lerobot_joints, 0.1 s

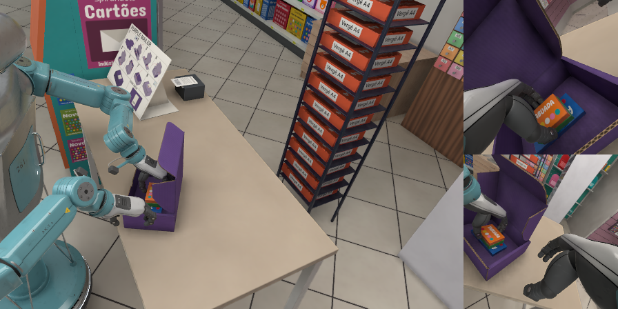R joints 98 70 -81 134 64 -65 66, 476 -211 143, -2 21 -98, 99 12 1, 62, tips 15 9 124, 21 85 125, 4 86 125. L joints 79 14 -78 103 33 -92 74, 530 -16 54, 0 0 -100, -99 13 0, 55, tips 16 -12 125, 21 -82 126, 4 -82 126. Torso joints 202. Base. Camera 578 -807 897, 18 75 -64, 98 -13 13
{"right_j1.pos": 97.8, "right_j2.pos": 70.1, "right_j3.pos": -81.5, "right_j4.pos": 134.0, "right_j5.pos": 63.9, "right_j6.pos": -65.4, "right_j7.pos": 66.3, "right_grip.pos": 64, "right_thumb_x.pos": 14.9, "right_thumb_y.pos": 8.7, "right_thumb_z.pos": 124.2, "right_index_x.pos": 21.2, "right_index_y.pos": 85.4, "right_index_z.pos": 125.3, "right_middle_x.pos": 4.1, "right_middle_y.pos": 85.8, "right_middle_z.pos": 125.1, "left_j1.pos": 79.4, "left_j2.pos": 13.7, "left_j3.pos": -77.5, "left_j4.pos": 103.5, "left_j5.pos": 32.6, "left_j6.pos": -91.8, "left_j7.pos": 73.8, "left_grip.pos": 57, "left_thumb_x.pos": 15.8, "left_thumb_y.pos": -11.8, "left_thumb_z.pos": 124.7, "left_index_x.pos": 21.3, "left_index_y.pos": -81.6, "left_index_z.pos": 125.7, "left_middle_x.pos": 3.9, "left_middle_y.pos": -81.7, "left_middle_z.pos": 125.6, "t1.pos": 201.6, "forward.pos": 0.0, "left.pos": 0.0, "turn_left.pos": 0.0}

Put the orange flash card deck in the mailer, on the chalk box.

{"right_j1.pos": 97.8, "right_j2.pos": 70.1, "right_j3.pos": -81.5, "right_j4.pos": 134.0, "right_j5.pos": 63.9, "right_j6.pos": -65.4, "right_j7.pos": 66.3, "right_grip.pos": 65, "right_thumb_x.pos": 14.9, "right_thumb_y.pos": 8.4, "right_thumb_z.pos": 124.2, "right_index_x.pos": 21.2, "right_index_y.pos": 85.8, "right_index_z.pos": 125.3, "right_middle_x.pos": 4.4, "right_middle_y.pos": 85.1, "right_middle_z.pos": 125.1, "left_j1.pos": 79.4, "left_j2.pos": 13.7, "left_j3.pos": -77.6, "left_j4.pos": 103.4, "left_j5.pos": 32.5, "left_j6.pos": -91.7, "left_j7.pos": 73.8, "left_grip.pos": 71, "left_thumb_x.pos": 15.8, "left_thumb_y.pos": -3.3, "left_thumb_z.pos": 124.7, "left_index_x.pos": 21.4, "left_index_y.pos": -90.1, "left_index_z.pos": 125.7, "left_middle_x.pos": 3.9, "left_middle_y.pos": -90.3, "left_middle_z.pos": 125.6, "t1.pos": 201.6, "forward.pos": 0.2, "left.pos": -0.2, "turn_left.pos": 0.0}
